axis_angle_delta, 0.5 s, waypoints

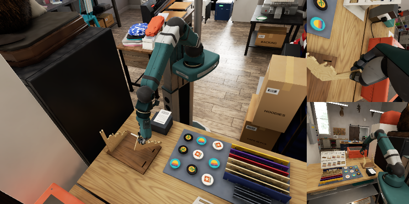R 273 -621 1123, -44 -29 -85, 87 -36 -33, 0, tips 16 39 124, 23 54 125, 8 54 124. Base. Camera 782 -832 1845, -62 39 -68, 63 77 -13

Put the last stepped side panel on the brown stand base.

position: 8.4 -0.6 -2.2; rotation: 0.14 0.40 0.91 27.7; gripper: 0.0; thumb: 0.3 2.3 -1.0; index: -0.2 -1.1 -0.5; middle: -0.2 -1.0 -0.5
